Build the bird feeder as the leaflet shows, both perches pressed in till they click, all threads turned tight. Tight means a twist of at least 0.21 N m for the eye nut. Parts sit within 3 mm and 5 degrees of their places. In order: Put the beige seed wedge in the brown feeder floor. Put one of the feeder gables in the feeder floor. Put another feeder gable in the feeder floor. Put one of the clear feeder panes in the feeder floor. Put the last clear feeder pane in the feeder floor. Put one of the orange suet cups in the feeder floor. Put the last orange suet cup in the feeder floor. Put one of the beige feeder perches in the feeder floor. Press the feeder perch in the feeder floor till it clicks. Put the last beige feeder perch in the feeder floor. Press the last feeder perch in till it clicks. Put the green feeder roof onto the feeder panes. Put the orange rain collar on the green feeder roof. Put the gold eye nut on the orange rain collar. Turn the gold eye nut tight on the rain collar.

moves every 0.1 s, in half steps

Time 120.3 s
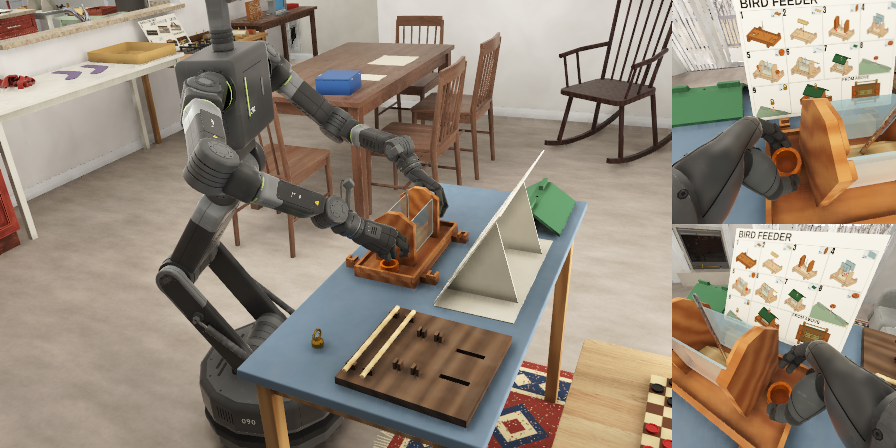C526 R522692601520584551594499466055t515512625i524581625m506582626r490540566l479539559e427611561 L554697657482584449406500533040t515482625i524428625m506426625r490457556l478458550e494655755

L497500503504500499500
L497504503
L499508502
L499512502
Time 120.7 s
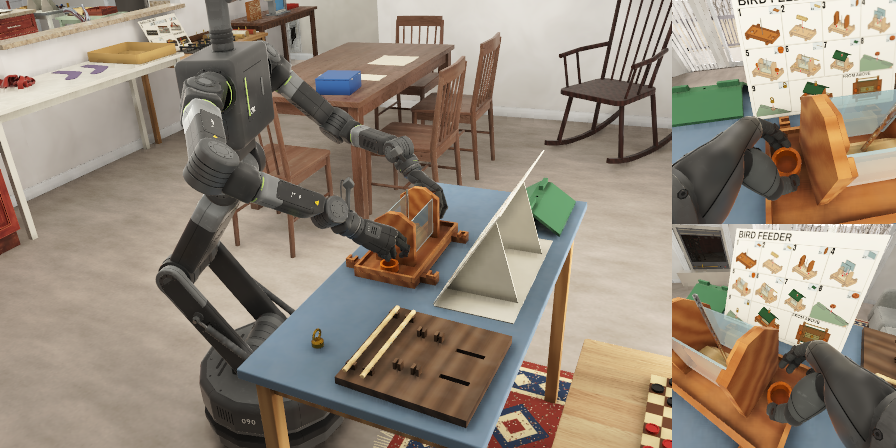C526 R522692601520584551594499466055t515512625i524581625m506582626r490540566l479539559e427611561 L554698657482585450406500533040t515482625i524428625m506426625r490457556l478458551e494655754

L499510502
L499510502
L500508502
L499510502
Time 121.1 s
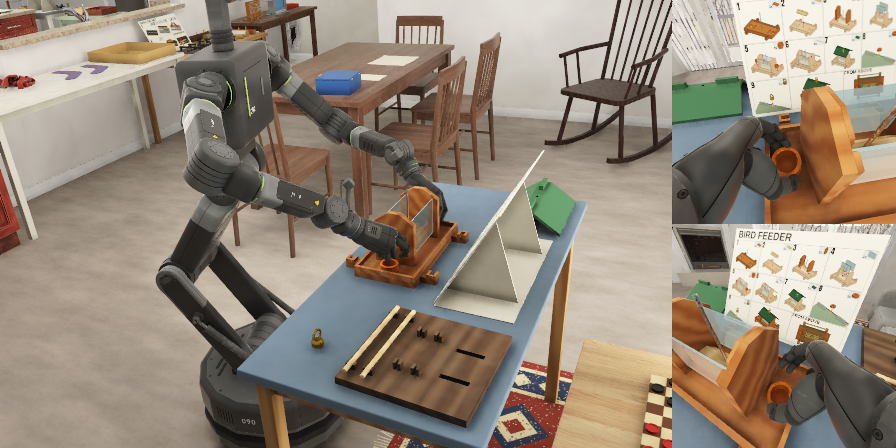C526 R522692601520584551594499466055t515512625i524581625m506582626r490540566l479539559e427611561 L554700657482585450406500533040t515482625i524428625m506426625r490457556l478458551e494656754

L499508502
L499510502
L499506502
hold
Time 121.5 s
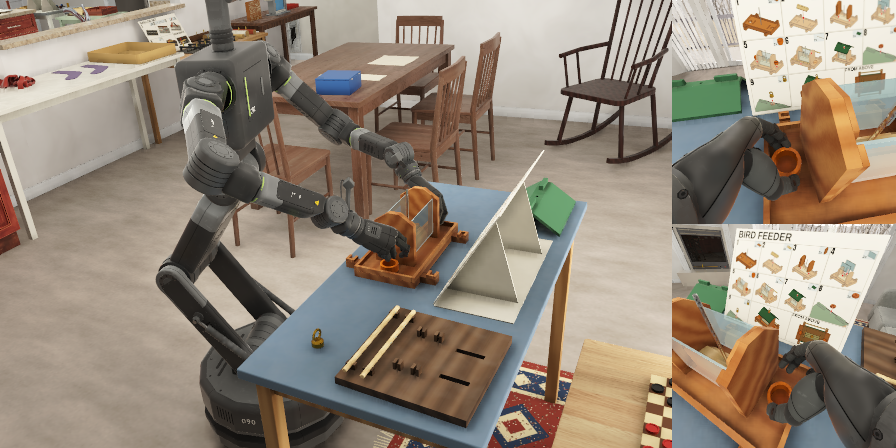C526 R522692601520584551594499466055t515512625i524581625m506582626r490540566l479539559e427611561 L554702657482585450406500533040t515482625i524428625m506426625r490457556l478458550e493656753

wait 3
Lt500491499i499504500m500504499
L500496502t499500500i500501500m500501500
Lt500501500i500499500m500499500
Lt500501500i500498500m500498500
Lt500501500i500497500m500498500
Lt500502500i500497500m500497500
Lt500506500i500493500m500494500r500502504l500501503
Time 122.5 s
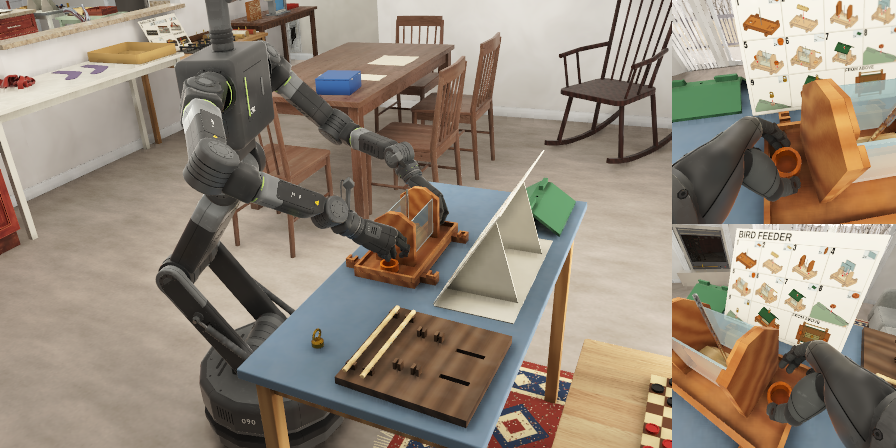C526 R522692601520584551594499466055t515512625i524581625m506582626r490540566l479539559e427611561 L554702657482585450406500533047t515485625i524424626m506422625r490457556l478458551e493656753

Lt500504500r500501504
Lr500502507l501502506
Lr500500504l501501503
R497494495 L499490504r500500503
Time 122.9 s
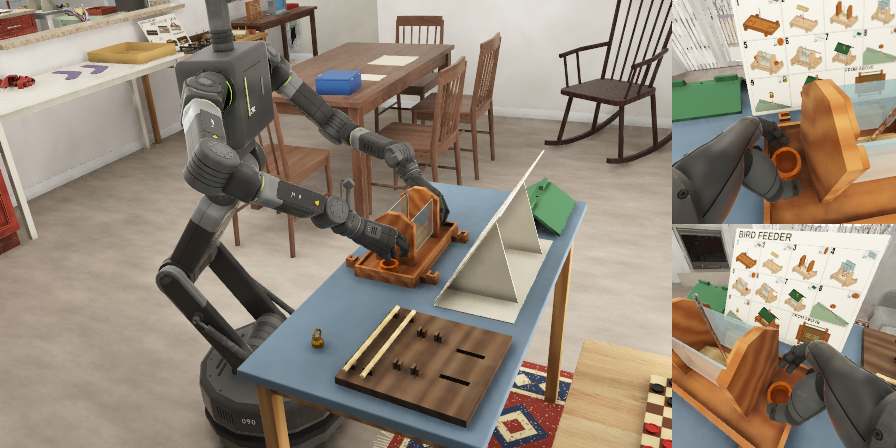C526 R522692601519584551594499466055t515512625i524581625m506582626r490540566l479539559e427611561 L554702657482585450406500533056t515489625i524419626m506418625r490459562l478460556e493656753

R495490479496502499500 L500478508r500500502l500500502
R490484455487506499500 L493462516t500499500r500500502e506492525
R484482432479508499500e469478491 L477452526r500500502e499494541
R478480415475512498500e463476490 L457456537l500500502e488500554
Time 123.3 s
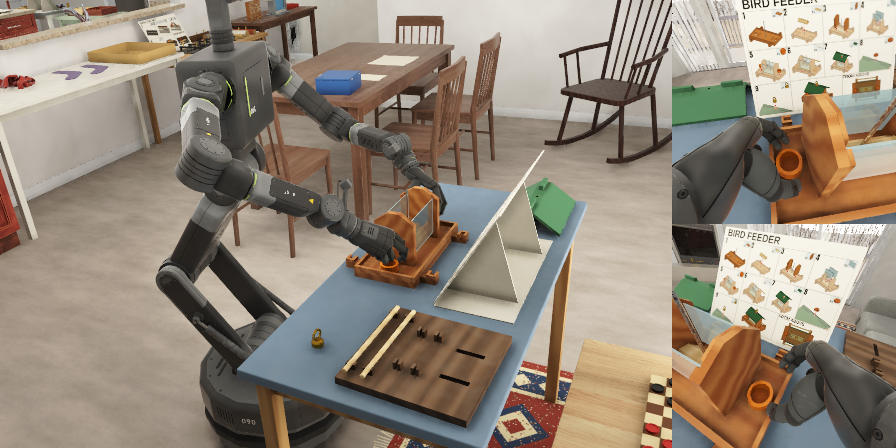C526 R520690590522588542593495463055t515512625i524581625m506582626r490540566l479539559e424609559 L552695660483585450406500533055t515488625i524419626m506418625r490459565l478460558e494655758

R475482403471514499500e457482492 L438472543r500501501
R475482401471512500500e459484493 L435488540l501500501
R478484406475510500500e466486496 L450494530r500501501l501501501
R483484420481508498500 L472494519
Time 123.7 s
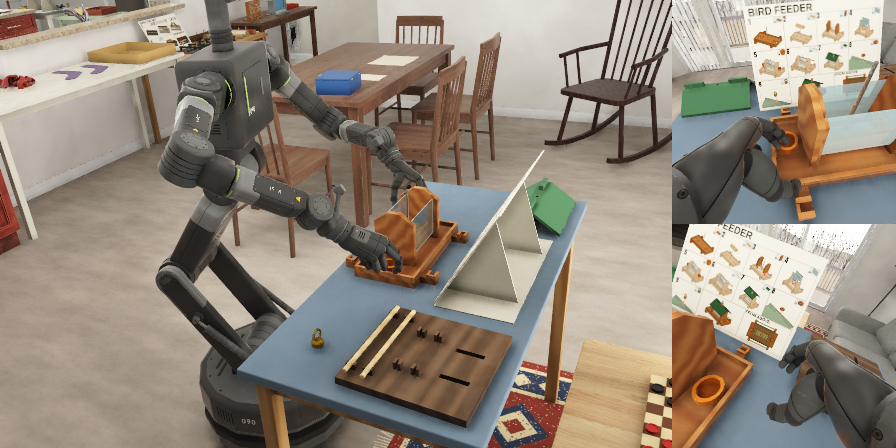C526 R515687571525594524589487457055t515512625i524581625m506582626r490540566l479539559e416605558 L541692667483585450406500533055t515488625i524419626m506418625r490460566l479461560e488657768

R486490440485506499500 L488496511
R492492465492504500500
R497494486
hold
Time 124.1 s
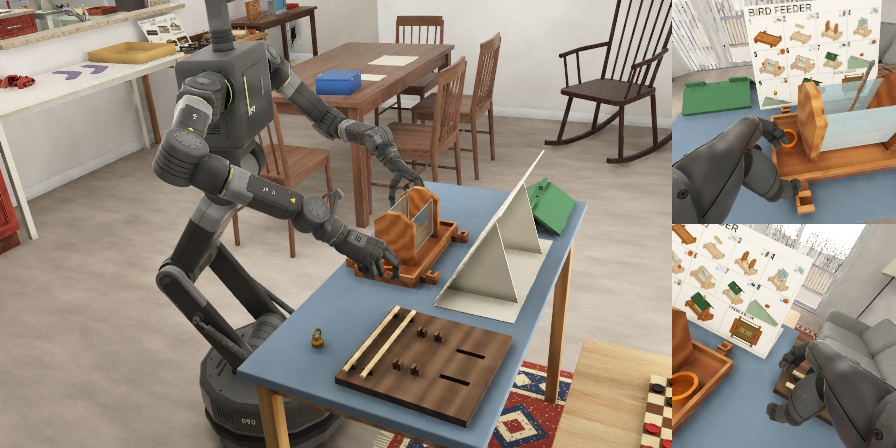C526 R514686564526595519588485456055t515512625i524581625m506582626r490540566l479539559e413604558 L540692668482585450406500533055t515488625i524419626m506418625r490460566l479461560e488657770

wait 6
Rt500499500i500502500m500499499
Rt500494501i498508501m499489496
Rt500486501i495516501m499474481
Rt500480499i494519499m500467463
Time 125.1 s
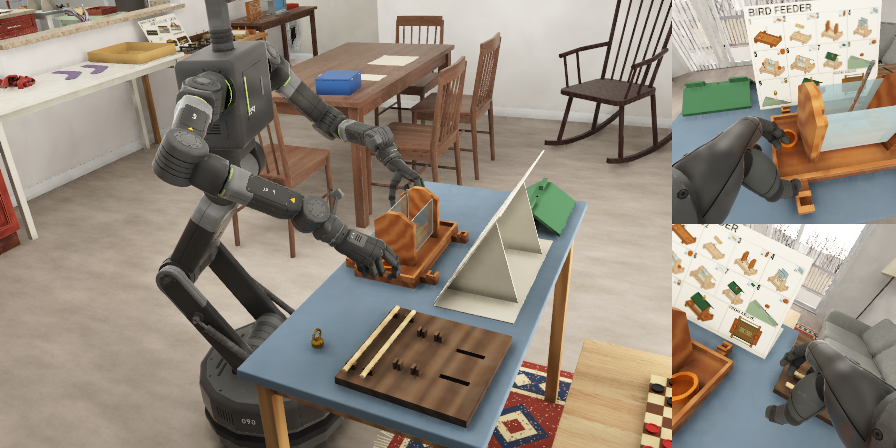C526 R514686564526595519588485456059t515505626i522591627m505569619r490540566l479539559e413604558 L540692668482585450406500533055t515488625i524419626m506418625r490460566l479461560e488657770

Rt500482497i493515497m501474460
Rm501488472
hold
Rm500499494
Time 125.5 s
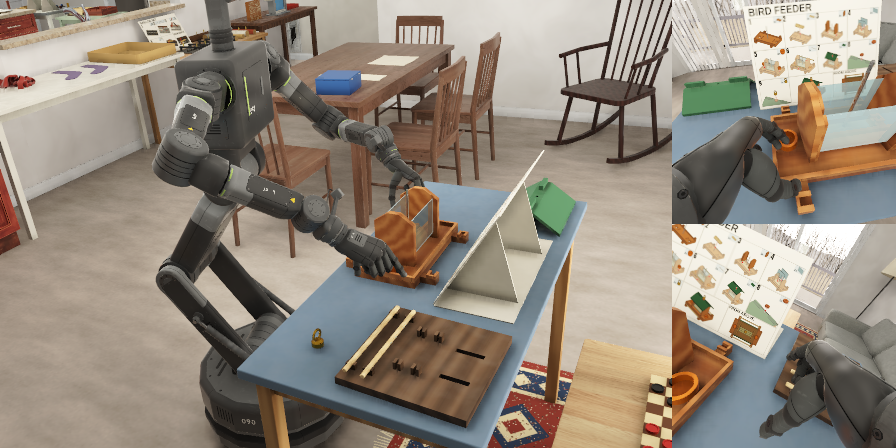C526 R514686564526595519588485456071t515488623i515605624m506543579r490540566l479539559e413604558 L540692668482585450406500533055t515488625i524419626m506418625r490460566l479461560e488657770

Rm500500496
hold
Rt500511502i500495502
R498496499t500516502i500490502
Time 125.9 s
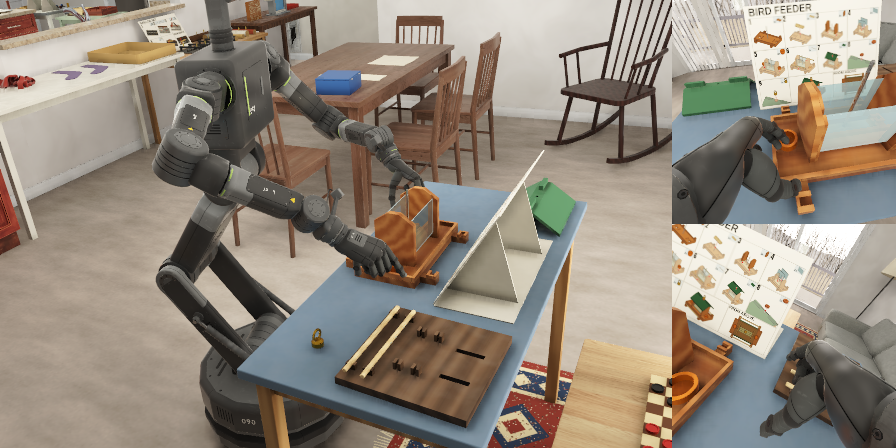C526 R514686564526595519588485456069t515490623i515605624m506543575r490540566l479539559e413604558 L540692668482585450406500533055t515488625i524419626m506418625r490460566l479461560e488657770

R496498493498500500500t500516498i500489501
R494498485496502501500t500512493i500488497
R494500481496502499500t500510486i500490492
R493502477494502499500t501510485i500488485
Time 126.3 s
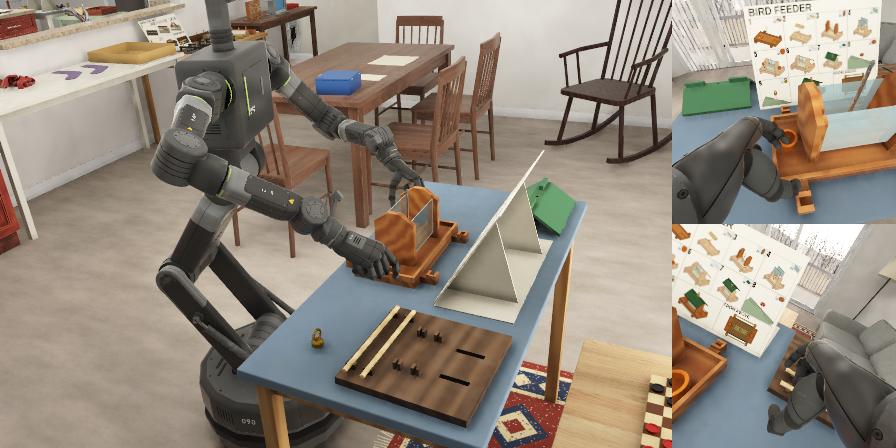C526 R513686560526595517588484455038t515511615i515586620m506543575r490540566l479539559e412604558 L540692668482585450406500533055t515488625i524419626m506418625r490460566l479461560e488657770

R492504475494504499500t501510489i501489485
R491504471492504500500t501513494i501490490
R490506465490504500500t501510498i502490496
R489506461487504499500t501510499i501490499
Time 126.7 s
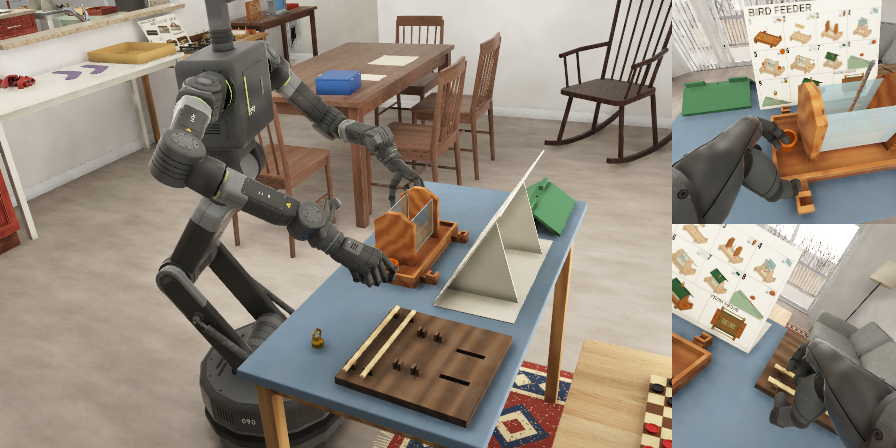C526 R511688553526596511587481454018t517524606i517572607m506543575r490540566l479539559e411604558 L540692668482585450406500533055t515488625i524419626m506418625r490460566l479461560e488657770

R489508461487506499500t500497500i500499500m500500499
R489508461487506499500t500500499i500498499m500500498r500500498l500500499
R491510463488506501500t500496500i501496500m500501500r501500500l501500500
R491510461488506501500t500502500i500495500m500500501r500500501
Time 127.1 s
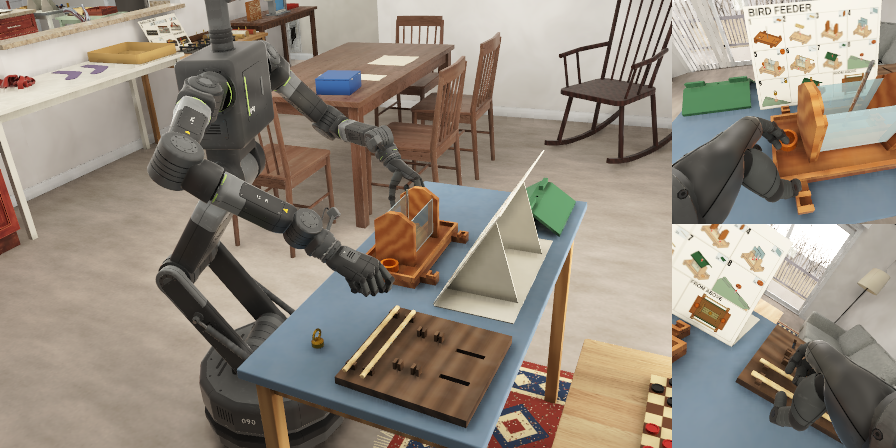C526 R509690545526596502585477452016t517524606i518567607m506544574r490540565l479539559e410606558 L540692668482585450406500533055t515488625i524419626m506418625r490460566l479461560e488657770

R491512461488506501500t500504501i500497501m500500501r500500501l500500501
R491512461489504498500
R491514463489504498500
R491514463487506499500t501502498i501496498m500500499r500500499l500500499
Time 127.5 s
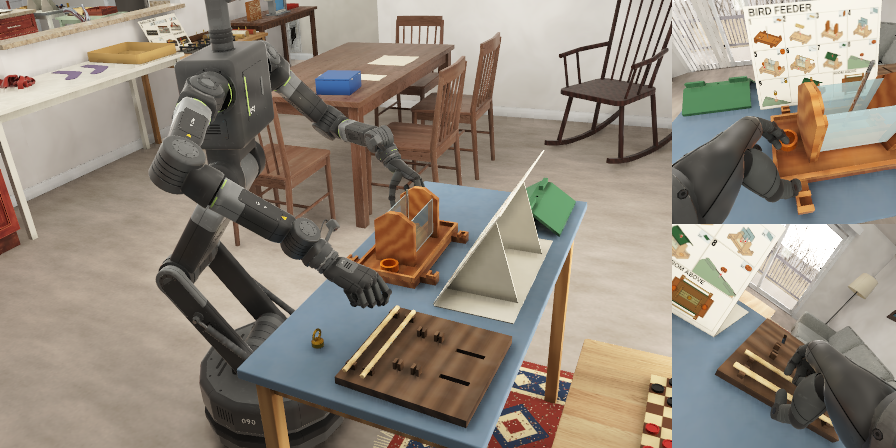C526 R508693537527596494583474451011t517528607i517566608m506543574r490540566l478539560e410608558 L540692668482585450406500533055t515488625i524419626m506418625r490460566l479461560e488657770

R491514463488506501500t500499500i500499500m500501500r499500500l501500500
R492514465490504500500t500499499i500498499m500501500r499500500
R495514468492504500500t500500501i500501501m500500501r500500501
R494514475494502499500t500501500r501500500
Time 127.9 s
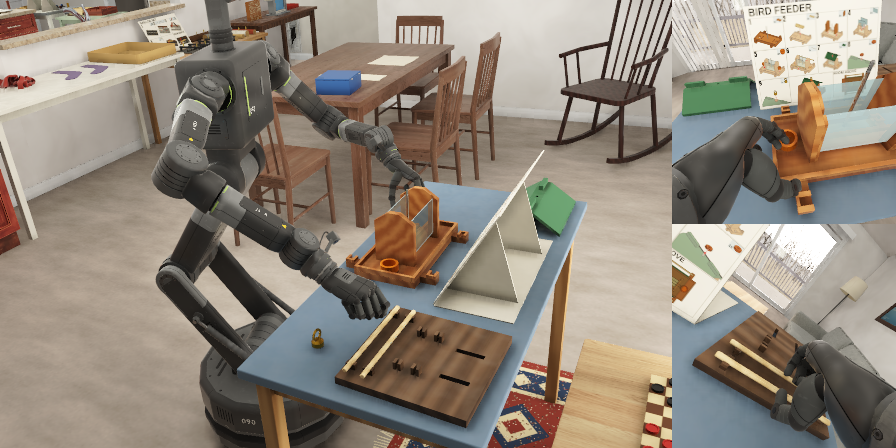C526 R506696530526596487582471451011t517528606i518564607m506544574r490540566l479539560e411611559 L540692668482585450406500533055t515488625i524419626m506418625r490460566l479461560e488657770

R495512481496502499500e509508502
R496512484496502499500
R500510492
R500510498
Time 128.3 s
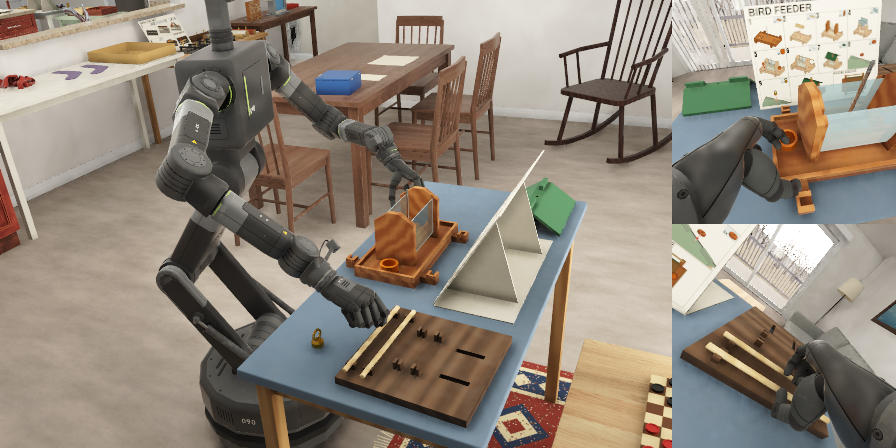C526 R506699527527595485581469451010t517529606i518565608m506543575r490540566l479539560e413613559 L540692668482585450406500533055t515488625i524419626m506418625r490460566l479461560e488657770

R500504500
hold
hold
hold
R500512500498500500500
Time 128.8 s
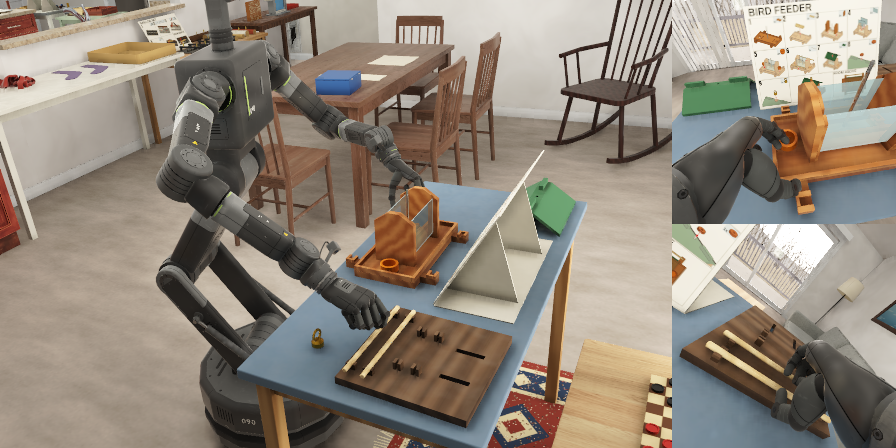C526 R506700526527595484581469451010t517529606i518565608m506543575r490540566l479539560e413614560 L540692668482585450406500533055t515488625i524419626m506418625r490460566l479461560e488657770

R501524498498502500500t500503500i500497500
R503530497t500505500i500495500
R503522497i500495500
R502512500i500495500
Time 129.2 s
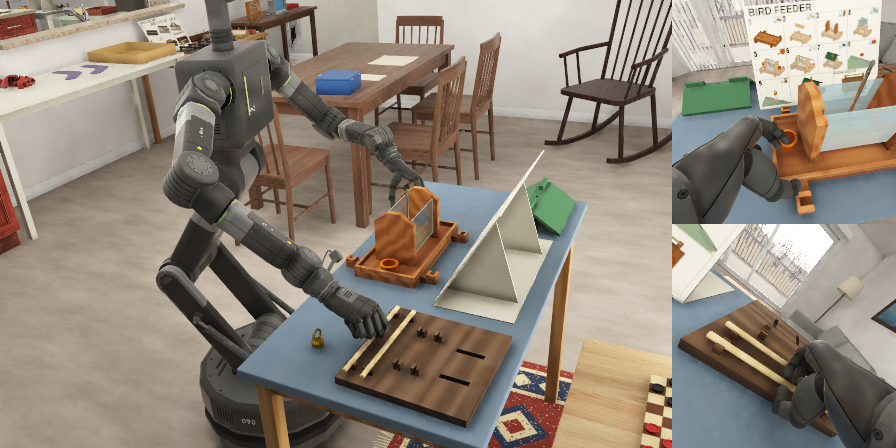C526 R507706525526595484581469450004t517533606i518560608m506543574r490540566l479539560e415618561 L540692668482585450406500533055t515488625i524419626m506418625r490460566l479461560e488657770

Rt500502500i501495500
Ri501494500
Rt500502500i500500499
Rt500503500
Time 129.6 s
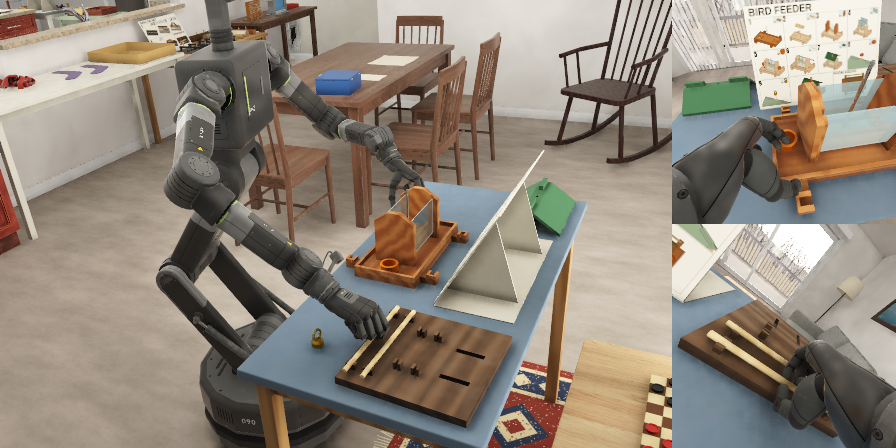C526 R507706525526595484581469450001t517535606i518558609m506543574r490540566l479539560e416618561 L540692668482585450406500533055t515488625i524419626m506418625r490460566l479461560e488657770

Rt500503500
Rt500503500
Rt500499499i500498499
Rt501501498i501495498m500500498r500500498l500500498
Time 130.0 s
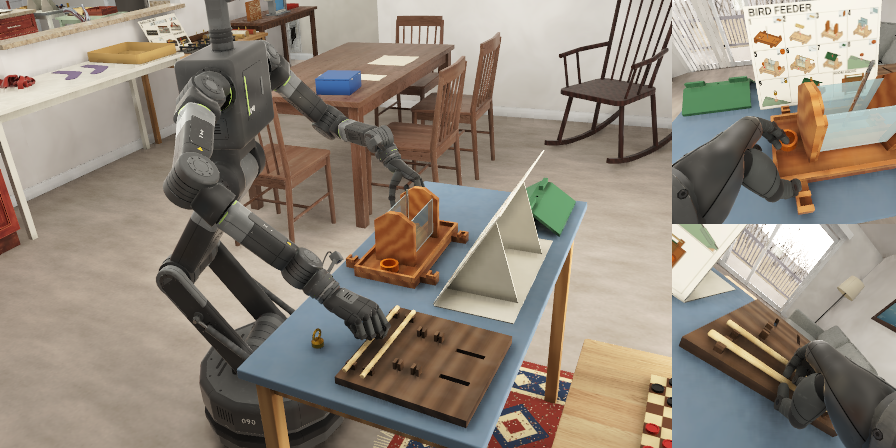C526 R507706526526595484581469450000t517536606i518559608m506543575r490540566l479539560e415619561 L540692668482585450406500533055t515488625i524419626m506418625r490460566l479461560e488657770

Rt501504497i501493497m500500497r500500497l500500497
R499494502m500500497
R499480502t500505498m500500497r500500497l501500497
R498462509m500500497r500500497
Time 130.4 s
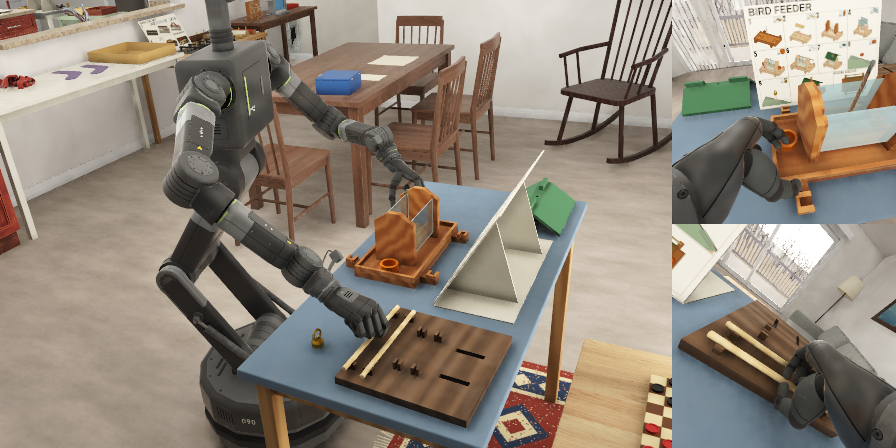C526 R507704525526595484581469450000t518537605i518557608m506544571r491540562l479539556e415618561 L540692668482585450406500533055t515488625i524419626m506418625r490460566l479461560e488657770

R497446531i501494497m500500497l501501498
R494444563498500499500m500500497r499500497l500500498
R486454591m500500497l500500498
R475470606500498498500m500500497r500500497l500500498
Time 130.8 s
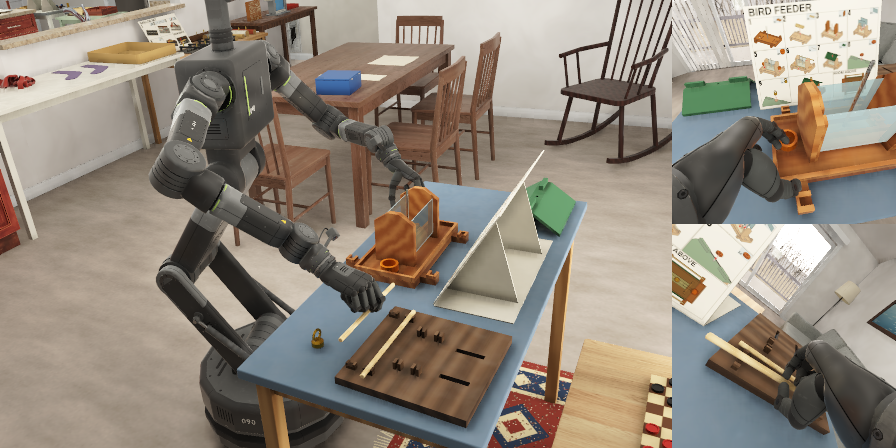C526 R505695538527595482581468450000t518537606i518557608m506544567r490540559l479539554e410611559 L540692668482585450406500533055t515488625i524419626m506418625r490460566l479461560e488657770

R467480612500498498500
R461486614500498498500m500500497r500501498l500501498
R461486616499498496500
R464488617e496498499
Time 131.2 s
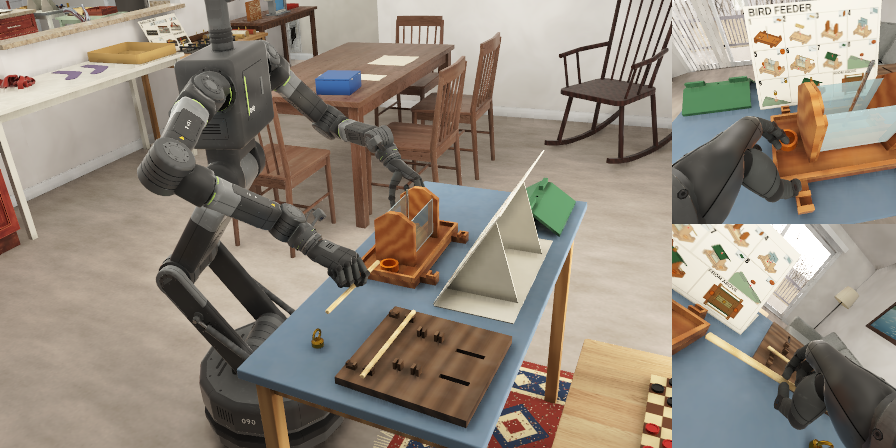C526 R498692561529594482580466452000t518537606i518557608m506544564r490541557l479540552e404609559 L540692668482585450406500533055t515488625i524419626m506418625r490460566l479461560e488657770

R469490616498498499500m500501499r500501499l500501499
R476490617498498499500
R482492619
R492494623500500498500r499502499
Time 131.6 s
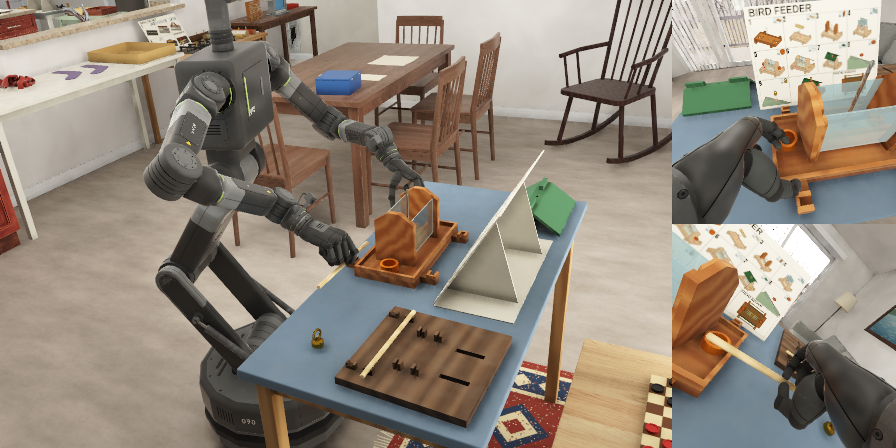C526 R494690583531593481580464453000t518537606i518557608m506545563r490541556l478541551e407612559 L540692668482585450406500533055t515488625i524419626m506418625r490460566l479461560e488657770

R503496620499498496500
R510498623e571566525
R520502621498498499500e581572532
R528504619498500499500e591578547
